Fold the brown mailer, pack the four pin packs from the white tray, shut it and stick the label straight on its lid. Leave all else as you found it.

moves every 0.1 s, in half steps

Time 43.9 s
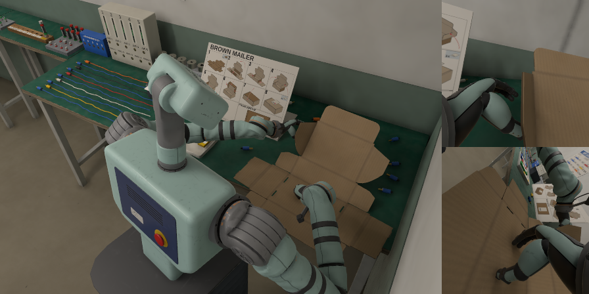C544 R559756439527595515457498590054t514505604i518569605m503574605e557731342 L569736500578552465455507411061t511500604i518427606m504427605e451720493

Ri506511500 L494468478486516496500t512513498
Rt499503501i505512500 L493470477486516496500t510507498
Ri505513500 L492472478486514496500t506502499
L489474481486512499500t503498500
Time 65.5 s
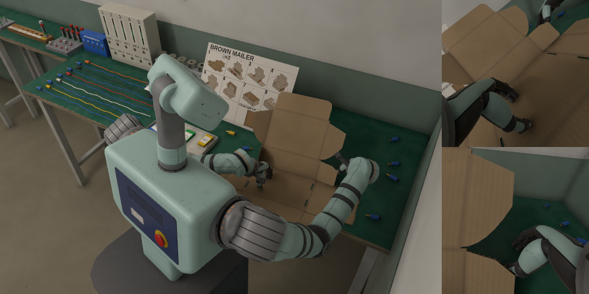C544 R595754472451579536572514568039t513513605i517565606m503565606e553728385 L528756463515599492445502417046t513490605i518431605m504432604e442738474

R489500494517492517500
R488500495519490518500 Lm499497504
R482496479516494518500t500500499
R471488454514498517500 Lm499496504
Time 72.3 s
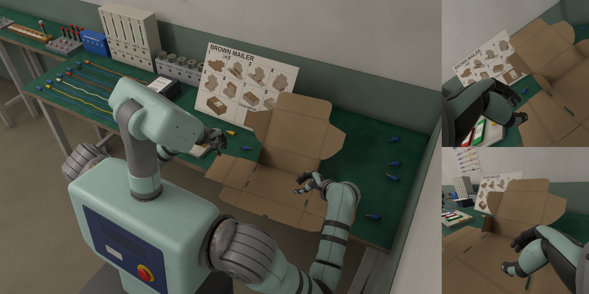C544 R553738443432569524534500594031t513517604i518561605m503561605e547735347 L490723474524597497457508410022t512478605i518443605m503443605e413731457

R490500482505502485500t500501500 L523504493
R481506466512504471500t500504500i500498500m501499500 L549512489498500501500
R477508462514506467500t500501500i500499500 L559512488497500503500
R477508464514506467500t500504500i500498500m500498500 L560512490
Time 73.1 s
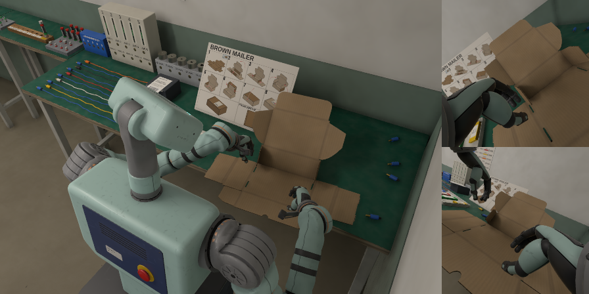C544 R545742430469586541534470589029t513519604i518561605m504561605e526744331 L513729470520598495457504410022t512478605i518443605m503443605e430726457

R467504471514506467500 L557510490e535458525
R464504471512504465500 L557514495498500501500e534456526
R462504475511504467500e429498455 L552522505e530462519
R460506479512506468500e447488448 L547528517497500500500
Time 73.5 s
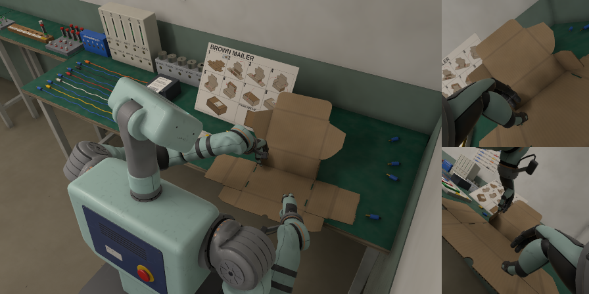C544 R538744424497586551527451583030t513519604i518561605m504561605e508745321 L527734470518598493457502410022t512478605i518443605m503443605e438717462

R460506482514506467500e460482442 L538534528497500500500
R461512483515504468500e458480449 L528540532498500501500
R476548491516502478500e473480457 L517558522
R494580502516500491500 L505578509
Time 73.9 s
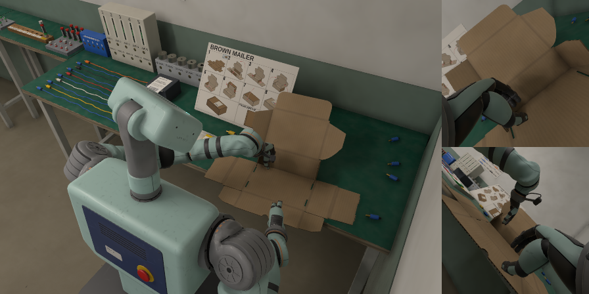C544 R532752422515578560518438576030t513519604i518561605m504561605e500740310 L533746475517598492457500410022t512478605i518443605m503443605e442715462

R507558515517500496500 L498568501
R514520525516500497500 L498548501
R509502519510500499500 L497536500
L496528498
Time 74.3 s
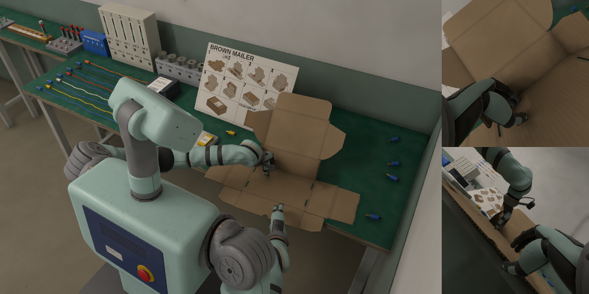C544 R535757426516572567517431570030t513518604i518561605m504561605e504740310 L533756476517598493457501410021t512478604i518443605m503444604e440718460

L495520497
Lt500501500m500500502
R501500502500500500500
hold
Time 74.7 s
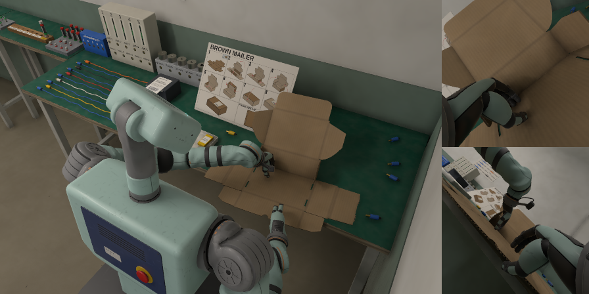C544 R534757426516572567517431570030t513518604i518561605m504561605e504740310 L533756476518598493457501410021t513477604i518443605m504443604e440718460

Lt500502501m500501503
Lt500498500i500502500m500499502
Lt500492499i500506499m500500501
R500496503 Lt501487497i500509498m500502500
Lt500489497i500506498
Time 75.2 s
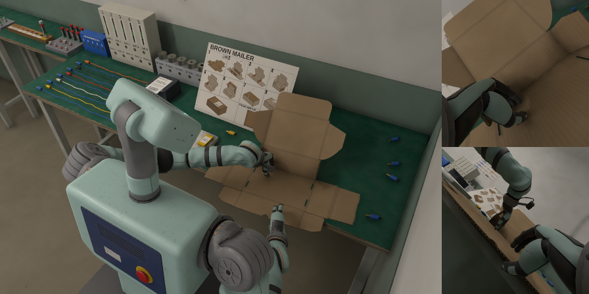C544 R534757426516572567517431570030t513518604i518561605m504561605e504741311 L533756475518598493457501410019t513476604i518447605m504442604e440718460

L498518501497500500500t500493498i500501499
Lt499502500i500497500m499501502
Lt499505501i500496501
L496514495t499506502i500496501m499499503
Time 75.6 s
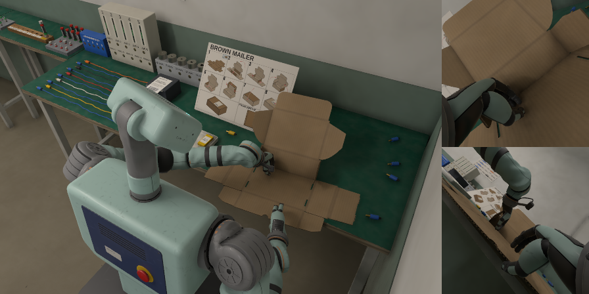C544 R535757426516572567517431570030t513518604i518561605m504561605e504741311 L533757476518598493456502410009t514468602i518449604m504444602e440718460

R500492500502500499500 Li500498501
R500482500506500498500 Lt500504502
R500476500507500499500 Lm500499503
R500476500504500499500 Lt500505502
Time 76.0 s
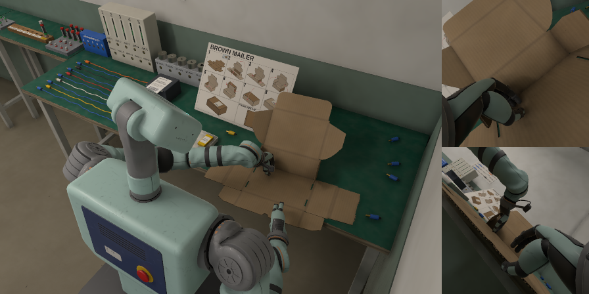C544 R535754426517570570517428568031t513517604i518561605m504561605e505740310 L533757476518598493456502410010t513468602i518447604m504444602e440718460

R502472506t499501500 Lt500506502i500498501
R506464513t499502500 Lt499507502
R507458518t499504500 Lt499508502
R510458521t499506500 Li500498500
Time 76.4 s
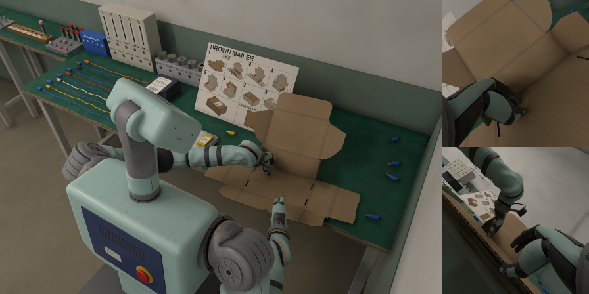C544 R536747428517569570516428567036t513512605i518561605m504561605e505742313 L533756476518598493456502410010t514468602i518446605m504444603e440718460

R512460526t499509499
R515460532t499510499 Lt499509502
R517462538t499511499
R518470542t499512499e531512547
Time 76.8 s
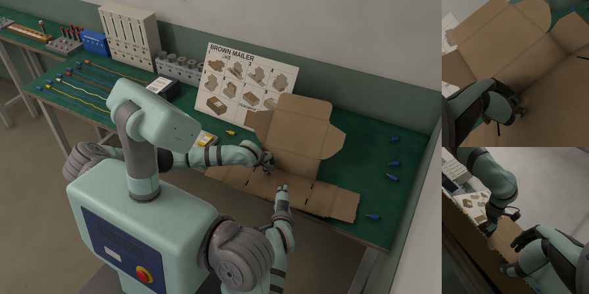C544 R539739434517569570516428567035t513513605i518561605m504561605e507745321 L533756476518598493456502410011t514468602i518445605m504444603e440718460

R521482545t499512499e538510547
R522492550t499511498e532508549 Lt499506502i500501500
R523504551496500501500t500510498e527506556 Lt499505502i500502500
R523512554487500503500e530504562 Lt499504502
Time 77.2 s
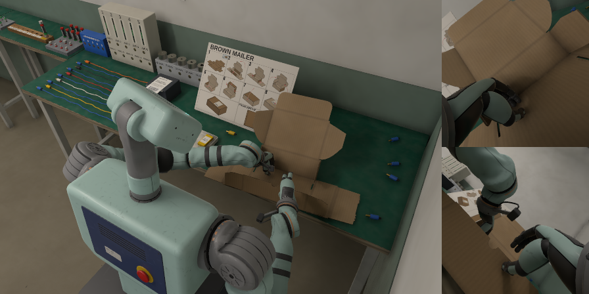C544 R544738445517570569517429568029t512519605i518561605m504561605e515746332 L533756476518598493457502410013t513470603i518445605m504444602e440718460

R522518553480500504500e543498561
R519526547476500505500e544494557 Lt499504501i500501500
R517530538473500505500t500504499 Lt499505501
R512530529473500505500t500502500 Lt499506501i500499500
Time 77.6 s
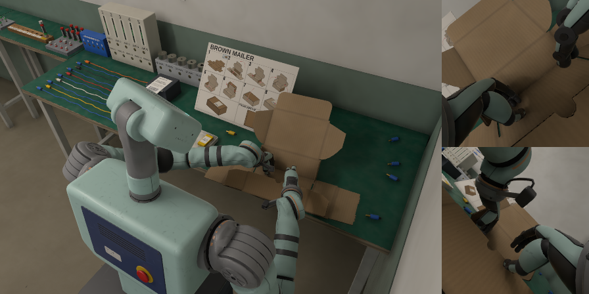C544 R548744454513582556519443580026t513523604i518561605m504561605e523746345 L533756476518598493457502410013t513470603i518445605m504444603e440718460

R510526523480500504500t500501500
R507520518490500501500t499499501 Lt500505501
R505510509492498507500t500494501i500504500m500504500 Lt500502501i500501500
R502490499489496515500t500493501 Lt500498500i500503499m499503501
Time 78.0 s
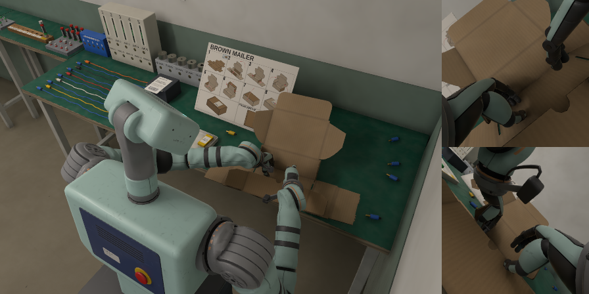C544 R548745455510588546521453586026t512523603i518562605m504562605e526745350 L533756475518598493456502410018t513474603i518444605m504441603e440718460

R497474479486492520500t500491502 Lt500497499i500504499m499503501
R494466457486490523500t500491501
R496466440487490525500t500493501 Lt501496499i500501500
R499474429487492525500
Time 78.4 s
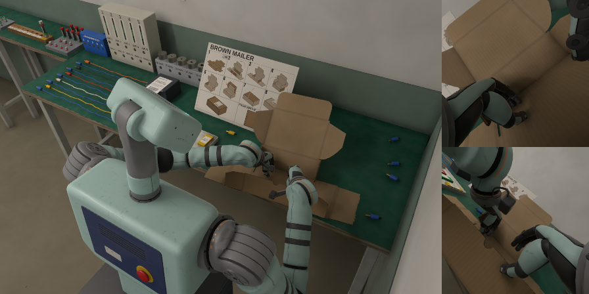C544 R547739447492593536522466591040t513513605i518565605m504565605e533743348 L533756476518598493456501410017t513475603i518448604m504443603e440718460

R501482443490494519500
R500492473t500501500
Rt500503499
R497498500
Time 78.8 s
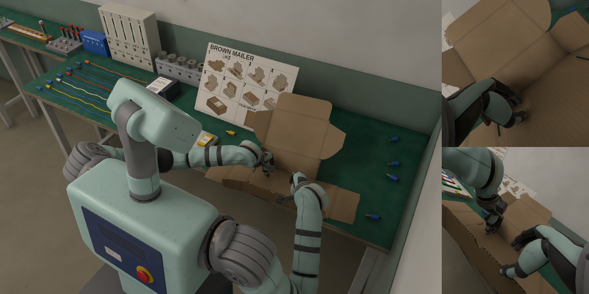C544 R547737439484593532523472593041t513512605i518565605m504565605e536741343 L533756476518598493456501410017t513475603i518448604m503443603e440718460

hold
R511488488497502503500
R533472468497506505500
R539470447495508507500e525484465
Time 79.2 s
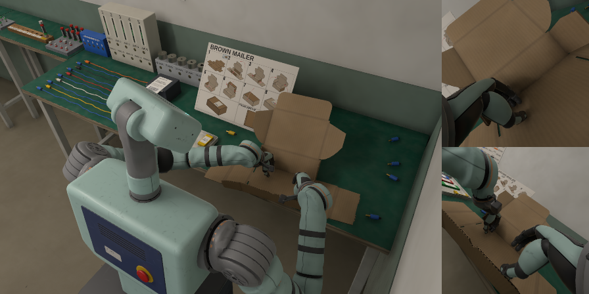C544 R550734435482593531525473593039t513514604i518565605m504565605e539739340 L533756476518598493456501410017t513475603i518448604m503443603e440718460

R528482428495510507500e508490445 Lt501497500
R517498419494510508500e492492427
R511512419494510508500e480492422
R515528432495508507500e468498433 Li500499500
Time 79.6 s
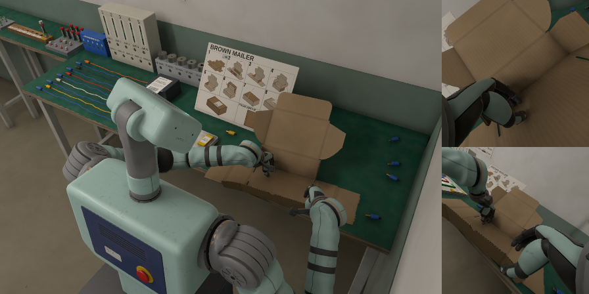C544 R555733418479593530534478592039t513514604i518565605m504565605e538737326 L533756476518598493456501410016t513474604i518448604m503443603e440718460

R522550452494508508500 Lt500499500
R523554475494510508500 Li500498500
R518544493494510508500 Lt501500500
R516534510494508505500
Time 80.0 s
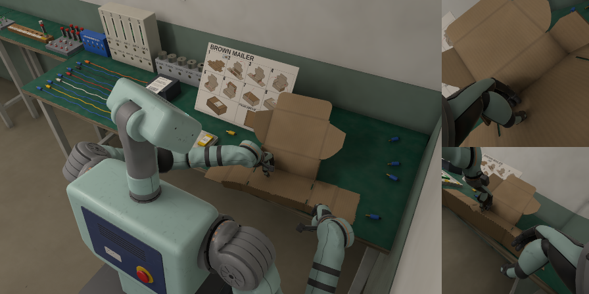C544 R559744411475593528541484590039t513514604i518565605m504565605e532738319 L533756476518598493456501410017t512474604i518446604m503443603e440718460

R521530524 Lt501498500i500501500
R526518541501500504500e511508543 Lt501494499i500503499m500502501
R530496559506498513500e530504559 Lt501493498i500504499m500503501
R521484569509498516500e535498562 Lm500503501
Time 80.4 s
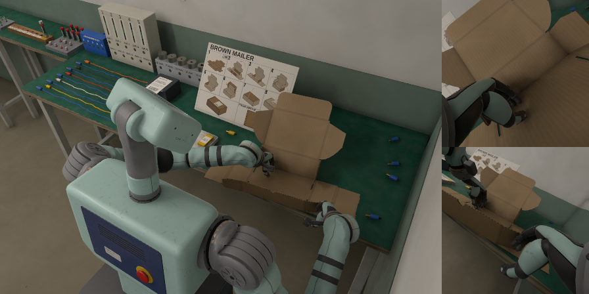C544 R564748418472592528543486589038t513514604i518565605m504564605e535739328 L533756476518598493456501410016t513474603i518448604m503443603e440718460

R501486568510498518500e522500558 Lt500496499i500501500m500502501
R479490558510498521500e503506546 Lt500500501i500499501
R463496543510496521500e489510533 Lt500502501i500498501m500499503
R460500530510496518500t500501500i500501500 Lt500504502i500498501
